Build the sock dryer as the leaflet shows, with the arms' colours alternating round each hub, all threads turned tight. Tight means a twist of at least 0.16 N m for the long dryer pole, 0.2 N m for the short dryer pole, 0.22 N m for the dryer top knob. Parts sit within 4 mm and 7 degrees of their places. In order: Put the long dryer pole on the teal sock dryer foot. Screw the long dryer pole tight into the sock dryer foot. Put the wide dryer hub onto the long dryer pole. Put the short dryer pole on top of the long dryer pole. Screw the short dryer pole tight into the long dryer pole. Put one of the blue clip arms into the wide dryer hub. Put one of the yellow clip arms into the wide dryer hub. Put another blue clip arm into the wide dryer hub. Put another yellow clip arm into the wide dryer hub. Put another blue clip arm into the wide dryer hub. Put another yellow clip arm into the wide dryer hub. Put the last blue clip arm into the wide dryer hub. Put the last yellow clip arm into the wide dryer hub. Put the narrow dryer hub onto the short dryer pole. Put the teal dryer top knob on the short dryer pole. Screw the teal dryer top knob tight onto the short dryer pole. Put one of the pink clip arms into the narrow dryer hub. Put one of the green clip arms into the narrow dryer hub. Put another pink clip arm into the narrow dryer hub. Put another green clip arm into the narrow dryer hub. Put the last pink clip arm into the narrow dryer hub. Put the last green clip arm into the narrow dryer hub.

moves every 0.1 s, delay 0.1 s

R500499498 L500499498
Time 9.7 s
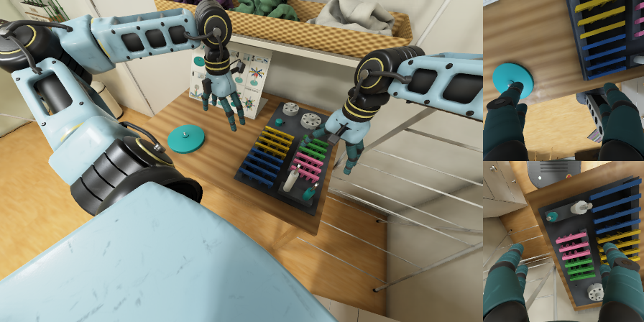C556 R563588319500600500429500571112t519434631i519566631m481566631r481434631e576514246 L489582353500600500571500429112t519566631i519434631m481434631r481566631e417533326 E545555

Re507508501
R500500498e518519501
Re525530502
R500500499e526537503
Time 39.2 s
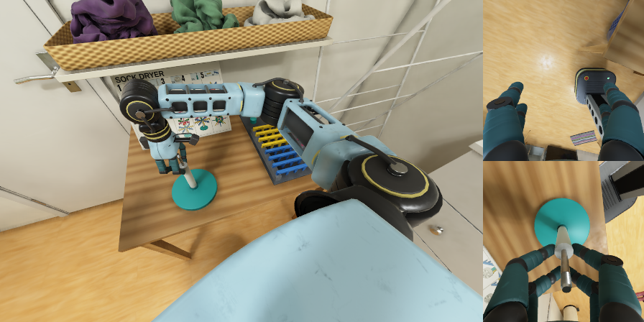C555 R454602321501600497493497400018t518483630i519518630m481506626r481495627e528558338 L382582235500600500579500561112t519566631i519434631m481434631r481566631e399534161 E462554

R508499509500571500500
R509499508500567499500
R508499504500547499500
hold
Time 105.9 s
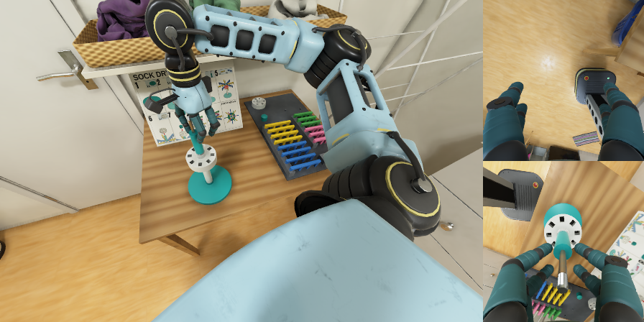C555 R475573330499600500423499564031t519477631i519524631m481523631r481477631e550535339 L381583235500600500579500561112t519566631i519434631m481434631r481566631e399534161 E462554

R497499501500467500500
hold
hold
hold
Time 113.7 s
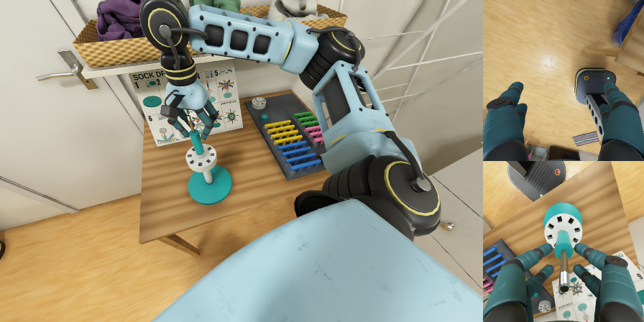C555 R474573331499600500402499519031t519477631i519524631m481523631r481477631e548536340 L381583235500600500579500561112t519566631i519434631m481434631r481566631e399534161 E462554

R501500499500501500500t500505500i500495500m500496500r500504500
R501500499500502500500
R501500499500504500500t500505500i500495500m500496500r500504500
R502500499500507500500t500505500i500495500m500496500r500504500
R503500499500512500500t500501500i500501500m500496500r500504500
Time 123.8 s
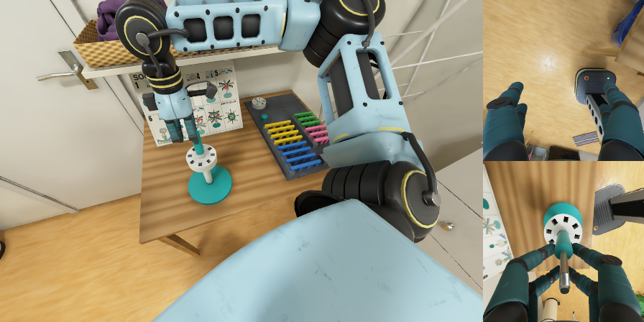C555 R468574326500600499515499401019t518483631i519518631m481505627r481493627e544520335 L381583235500600500579500561112t519566631i519434631m481434631r481566631e399534161 E462554

R506499510500571500500m500491495e506491496
R508499509500571500500t500514495m500492496r500508496e508491495
R509499507500567500500i500479491
R507499504500546500500t500513495m500493496r500507496
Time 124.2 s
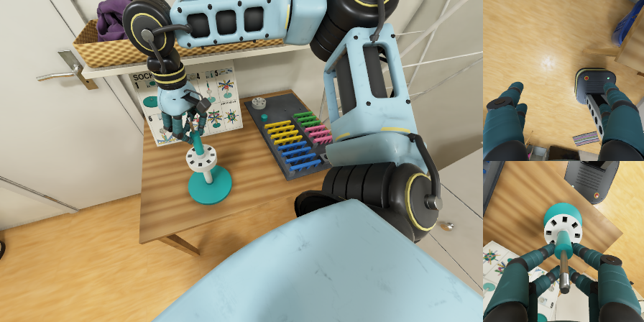C555 R469574329499600499434499425019t518483631i519518631m481505627r481493628e546517333 L381583235500600500579500561112t519566631i519434631m481434631r481566631e399534161 E462554

R504499502500523500500i500480492m500494497r500506497
hold
Rt501512496
hold
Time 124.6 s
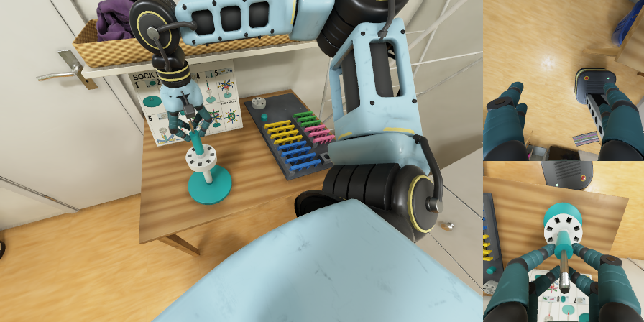C555 R471574331499600499409499458019t518483631i519518631m481505627r481493628e548516332 L381582235500600500579500561112t519566631i519434631m481434631r481566631e399534161 E462554

Rt500509497i500485495m500496498r500505498
R501499499500497500500t500503499i500495498m500499499r500502499
R501499499500493500500t499499500i500501500m500501500r500499500
R499499498500483500500t500497500i500503500m500503500r500497500
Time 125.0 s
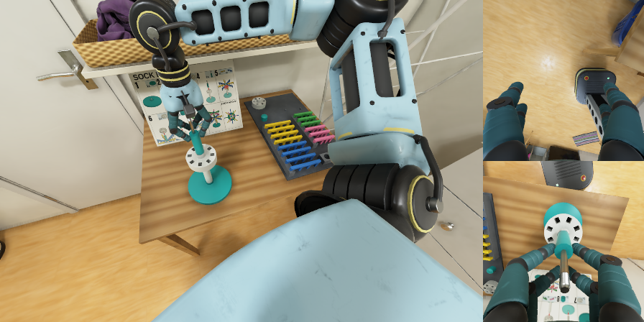C555 R471574331499600499410499457020t519482631i519518632m481506627r481493628e548516332 L381583235500600500579500561112t519566631i519434631m481434631r481566631e399534161 E462554

R497500497500473500500t500495500i500505500m500505500r500495500
R496500494500457500500t500493500i500506499m500512502r500489502
R496500492500445501500t500497500i500503500m500513503r500488503
R496499491500436501500m500511503
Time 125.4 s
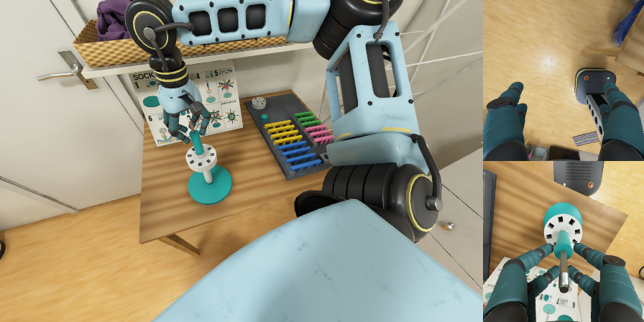C555 R469574330500600499427499432030t518477631i519523632m481511628r481487628e546517333 L381583235500600500579500561112t519566631i519434631m481434631r481566631e399534161 E462554

R497499490500434501500i500499500m500507502r500494502e494506503
R500500489500433500500m500504501
R502500488500433500500
R504500489500433500500r500498500
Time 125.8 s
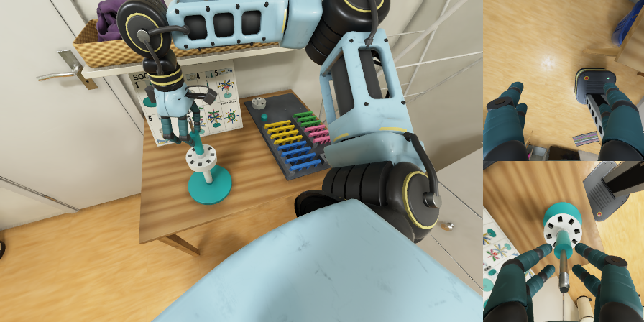C555 R468574327500600499498499400032t518476631i519524631m481522631r481478631e544520334 L381583235500600500579500561112t519566631i519434631m481434631r481566631e399534161 E462554

R506500490500433500500m500501500
R508500492500433501500r500499500e503507503
R510500493500433501500
R512499495500433500500
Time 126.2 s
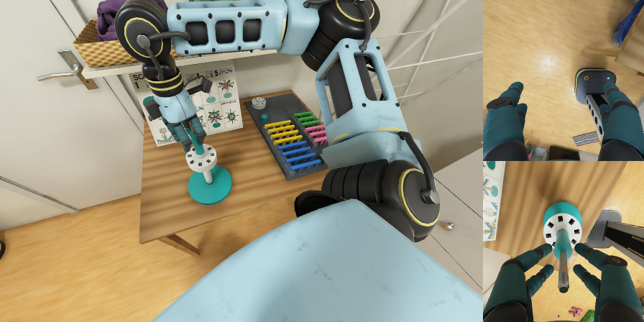C555 R469574323501600499572499431032t518476631i519524631m481523631r481477631e544523336 L381583235500600500579500561112t519566631i519434631m481434631r481566631e399534161 E462554

R512499497500433500500
R512500499500433500500
R512500501500433500500
R511500503500432500500e509509503
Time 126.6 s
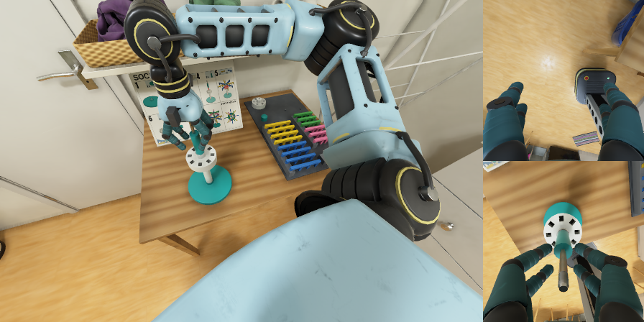C555 R473574322501600500600499507032t518476631i519524631m481523631r481477631e547527337 L381583235500600500579500561112t519566631i519434631m481434631r481566631e399534161 E462554

R510500506500432501500e509508502
R509500508500433501500e508508502
R508500509500433500500e507508502
R506499510501433500500
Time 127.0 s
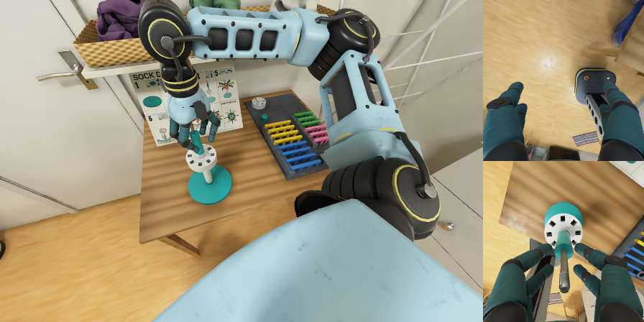C555 R476574324500600500562500578032t518476631i519524631m481523631r481477631e551530338 L381583235500600500579500561112t519566631i519434631m481434631r481566631e399534161 E462554

R503499510501433500500
R500499510500433500500
R498500510500433500500
R496500509500433500500e496507502
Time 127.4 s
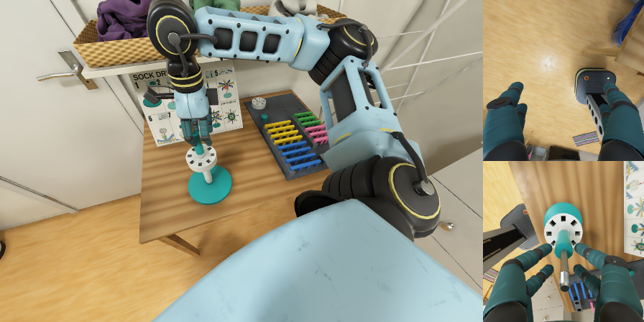C555 R477574327499600501484499599032t518476631i519524631m481523631r481477631e552533339 L381583235500600500579500561112t519566631i519434631m481434631r481566631e399534161 E462554

R495500508500436500500e495503501
R497500505500455500500e497503501
R499500502
hold
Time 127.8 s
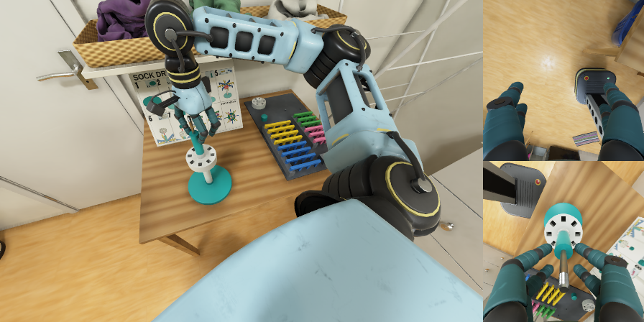C555 R475574330499600500421500561032t518476631i519524631m481523631r481477631e550535340 L381583235500600500579500561112t519566631i519434631m481434631r481566631e399534161 E462554

hold
hold
R501500499500501501500t500512500i500487500m500488500r500512500
R501500499500502501500
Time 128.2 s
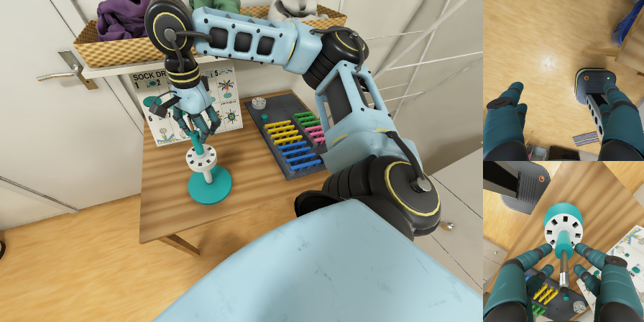C555 R475574330499600500418500557031t518477631i519524631m481523631r481477631e550536340 L381583235500600500579500561112t519566631i519434631m481434631r481566631e399534161 E462554

R502500499500505500500t500504499i500495499m500495499r500505499
R502499499500507500500t500512493i500479489m500483491r500518491
R503500499500512500500t500523487i500464478m500471481r500530481
R503499498500517500500t500527484i500459472m500467476r500533476
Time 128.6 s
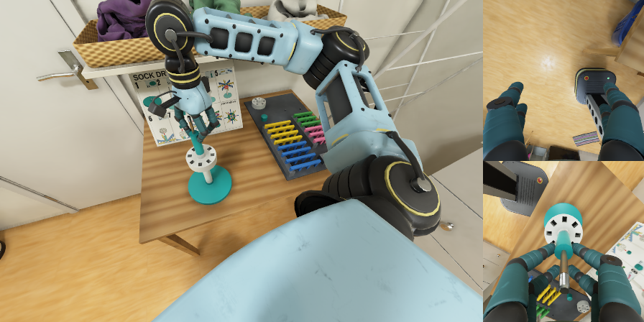C555 R476574330499600500423499564018t518483630i519517631m481506626r481495626e550536340 L381583235500600500579500561112t519566631i519434631m481434631r481566631e399534161 E462554

R505499496500526500500t500528485i500459472m500473481r500527480
R505499495500534500500t500529484i500458470m500472479r500528479
R505498493500544500500
R505498492500553500500e503492498
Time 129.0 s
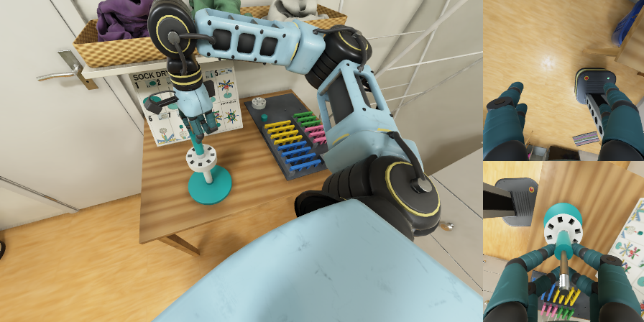C555 R477574329499600500446499584017t518484630i519517631m481505626r481495626e551535339 L381583235500600500579500561112t519566631i519434631m481434631r481566631e399534161 E462554

R503499491500558500500m500472480e502491498
R502499490500560501500e500492498
R500498490499560501500e498492498
R499499490499560501500e497492498
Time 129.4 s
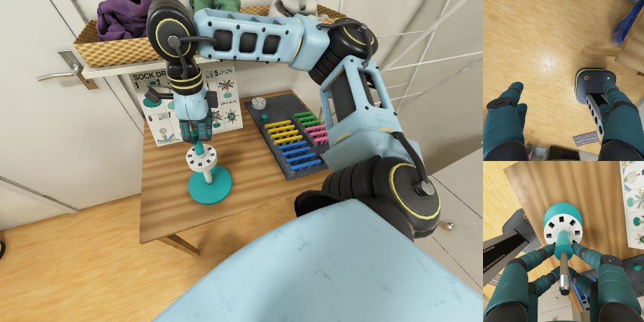C555 R477574326499600501514499599017t518484630i519517631m481505626r481495626e552533339 L381583235500600500579500561112t519566631i519434631m481434631r481566631e399534161 E462554

R497498491499560500500e495491498
R496498492500560500500e493492498
R494499493500561500500e492492498
R493499494500561501500e492491497
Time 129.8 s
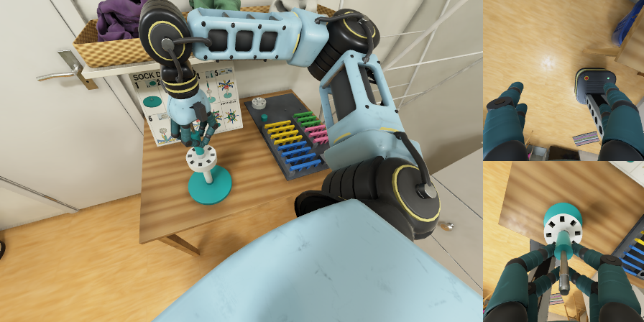C555 R475574323500600501583499556017t518484630i519517631m481505626r481495626e549529338 L381583235500600500579500561112t519566631i519434631m481434631r481566631e399534161 E462554

R493498496500560501500
R493498498500558501500
R494498499500548501500
R495498500500538501500
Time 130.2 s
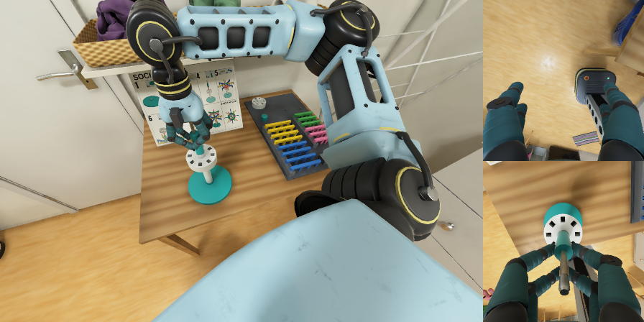C555 R473574322500600501600500496017t518484630i519517631m481505626r481495626e547527337 L381582235500600500579500561112t519566631i519434631m481434631r481566631e399534161 E462554

R497498500500530500500
R498498500500527500500
R498499501500526500500
R498498501501525501500e498494498
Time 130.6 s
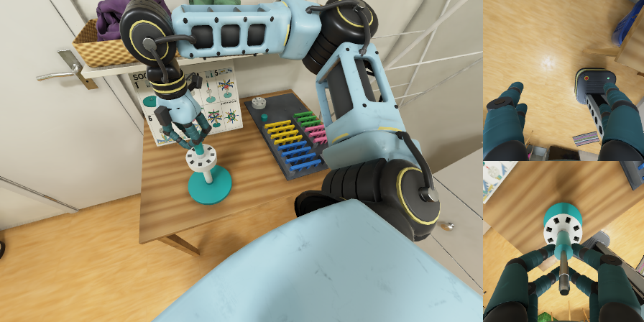C555 R471574322501600500589499455017t518484630i519517631m481505626r481495626e545525336 L381582235500600500579500561112t519566631i519434631m481434631r481566631e399534161 E462554

R498498501501526501500
R498498501501526500500
R498498502500526500500
R498498502500526500500
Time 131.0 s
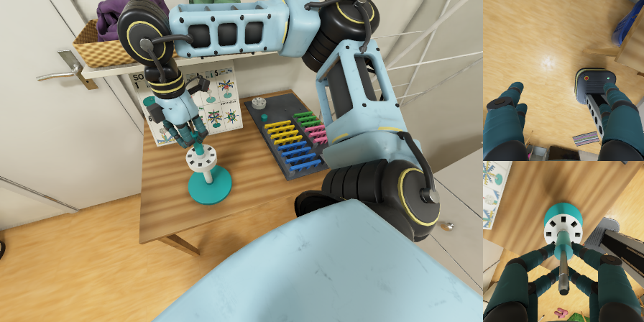C555 R469574323501600500574500432017t518483630i519517631m481505626r481495626e545524336 L381583235500600500579500561112t519566631i519434631m481434631r481566631e399534161 E462554

R499498502500526501500
R499498502500526501500
R499498503500526500500
R499498503500526500500
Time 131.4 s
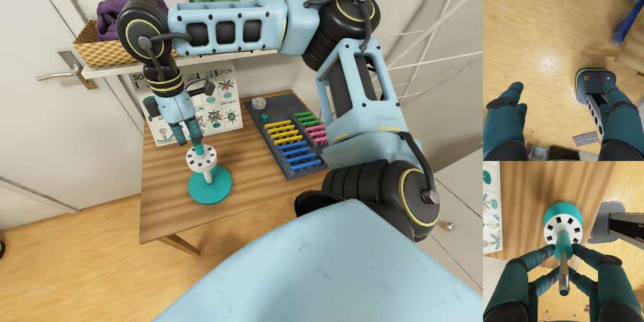C555 R469574324500600499548500412017t518484630i519517631m481505626r481495626e544523336 L381583235500600500579500561112t519566631i519434631m481434631r481566631e399534161 E462554

R500498503501526500500t501528485i499457469e499493497
R500498503501526500500
R500498503501526500500
R500499503500525500500
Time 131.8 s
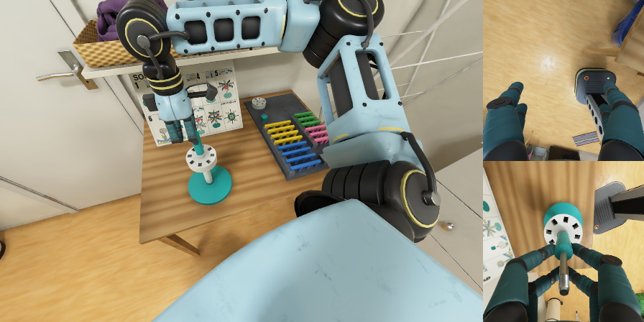C555 R468574325500600500518500402017t518483630i519517631m481505626r481495626e544521335 L381583235500600500579500561112t519566631i519434631m481434631r481566631e399534161 E462554

R501499502500520500500
R501498502500515500500
R501498501500511500500
R501500499500496500500
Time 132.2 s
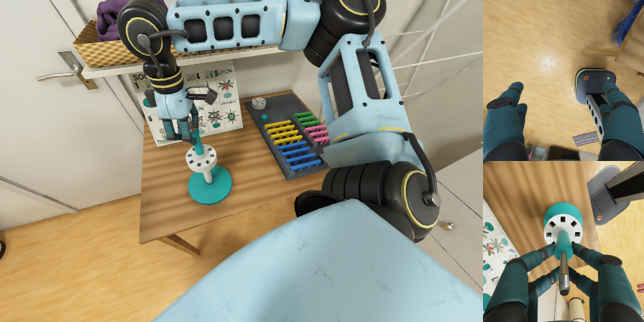C555 R468574327500600499494499400017t518483630i519517631m481505626r481495626e544521335 L381583235500600500579500561112t519566631i519434631m481434631r481566631e399534161 E462554

R501500498
hold
hold
hold
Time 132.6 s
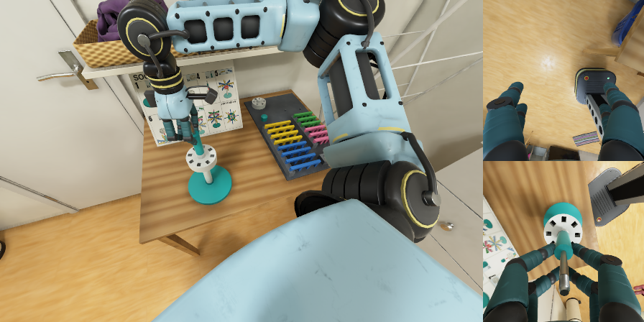C555 R468574326500600499501499400017t518483630i519517631m481505626r481495626e544521335 L381583235500600500579500561112t519566631i519434631m481434631r481566631e399534161 E462554

R501499499t500515494i499475488m500485491r500516491
R501498499t499500500i500499500m500501500r500501500
Rt500498500i500502500m500502500r500498500
Rt500497500i500504500m500504500r500496500
Rt501492500i500508500m500512502r500488502
Rt500491500i500508500m500515503r500485503
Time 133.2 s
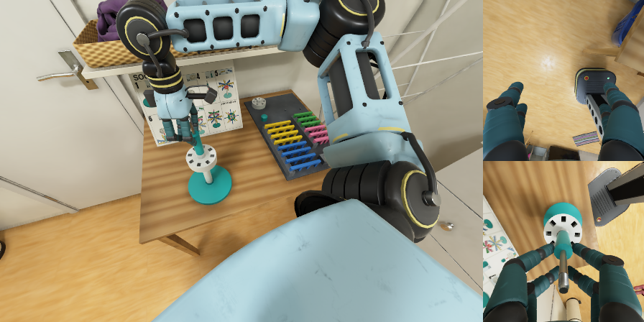C555 R468574326500600499501499400027t518478630i519522631m481510627r481490627e544521335 L381583235500600500579500561112t519566631i519434631m481434631r481566631e399534161 E462554

Rt500495500i500505500m500514503r500486503
R502498500m500510502r500490502
R502490500t500501501m500506502
R502481500r500496501
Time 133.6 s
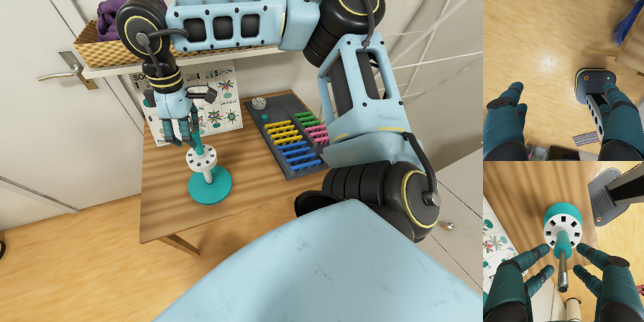C555 R468573326500600499501499400037t518473631i519527631m481524630r481476630e544521335 L381583235500600500579500561112t519566631i519434631m481434631r481566631e399534161 E462554

R501471500
R501464500
R501464499
R501469499
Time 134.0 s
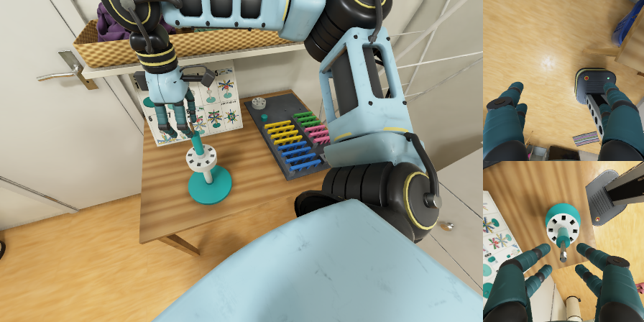C555 R468563326500600499501499400037t518474631i519527631m481526631r481474631e544518334 L381583235500600500579500561112t519566631i519434631m481434631r481566631e399534161 E462554

R502480499
hold
hold
R501500500
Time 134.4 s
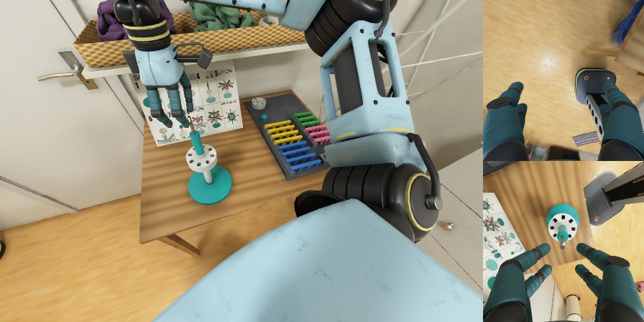C555 R468557326500600499501499400037t518474631i519527631m481526631r481474631e543515332 L381583235500600500579500561112t519566631i519434631m481434631r481566631e399534161 E462554

R501500500
R501499500t500504500i500495500m500496500r500504500
R504491500t500507498i500490498m500490498r500509498
R508483501t500503500i500496500m500497500r500503500
R520479502500498501500t500508498i500489497m500489497r500510497
R532481504500497501500t500499501i500502501m500502501r500499501
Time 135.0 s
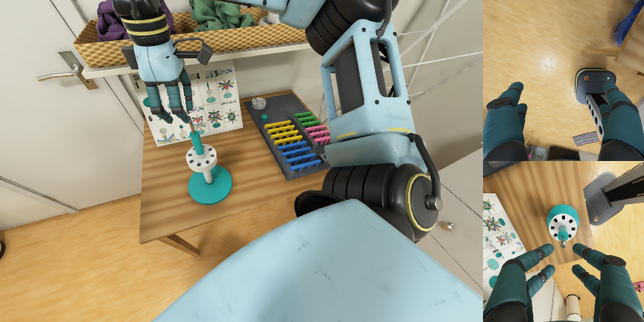C555 R469553327500600499501499400025t518479631i519520631m481520630r481479630e545514332 L381583235500600500579500561112t519566631i519434631m481434631r481566631e399534161 E462554

R543488506500496501500r500498501
R550496508500496500500e544509500
R554507508500495500500e550515499
R557518508500495500500i500501500m500501500
